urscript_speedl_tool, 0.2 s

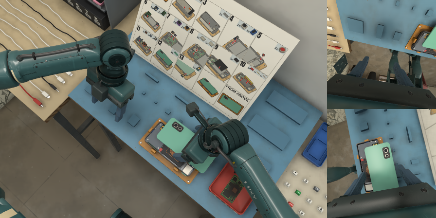R 74 806 198, -32 93 17, 62 7 78, 91. L -141 738 274, -22 94 -27, 77 0 -63, 70. Base. Camera 861, 1 94 34, 100 -1 0

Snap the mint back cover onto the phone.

speedl(in_tool([-0.010, 0.003, 0.045, -0.05, -0.01, -0.02]), a=5) # right
rq_move(44) # right
speedl(in_tool([0.000, 0.000, 0.000, 0.00, 0.00, 0.00]), a=5) # left
rq_move(92) # left
set_base([0.000, 0.000, 0.00])
